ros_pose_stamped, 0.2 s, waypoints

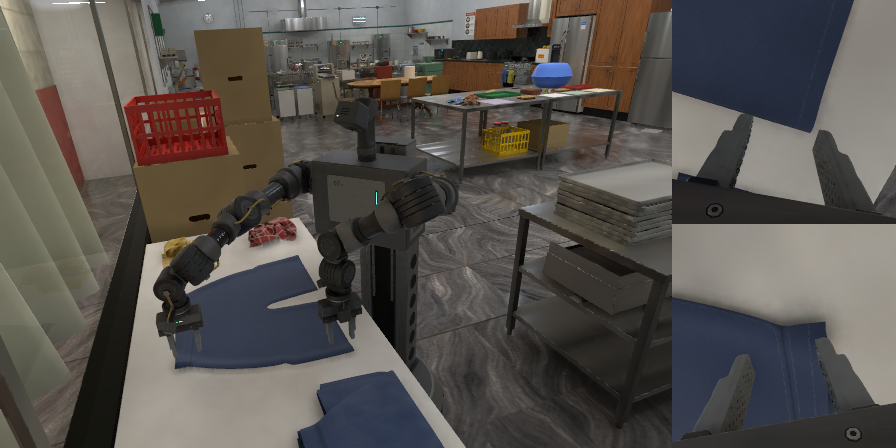R 710 -214 856, 0 0 -100, 78 -62 0, 51. L 467 132 856, 0 0 -100, -78 62 0, 50. Base. Camera 1254 651 1604, -77 -50 -40, -53 85 -5
right_pose: {position: {x: 0.7101, y: -0.2141, z: 0.8557}, orientation: {x: 0.900, y: 0.435, z: -0.001, w: 0.002}}
right_gripper: {position: 0.0508}
left_pose: {position: {x: 0.4665, y: 0.1322, z: 0.8565}, orientation: {x: 0.435, y: -0.901, z: -0.002, w: 0.000}}
left_gripper: {position: 0.0500}
base: {forward: 0.0000, left: 0.0000, turn_left: 0.000}

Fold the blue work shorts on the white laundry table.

right_pose: {position: {x: 0.7106, y: -0.2149, z: 0.8516}, orientation: {x: 0.900, y: 0.436, z: 0.001, w: 0.000}}
left_pose: {position: {x: 0.4671, y: 0.1318, z: 0.8515}, orientation: {x: 0.436, y: -0.900, z: -0.002, w: 0.000}}
base: {forward: 0.0001, left: 0.0000, turn_left: 0.000}
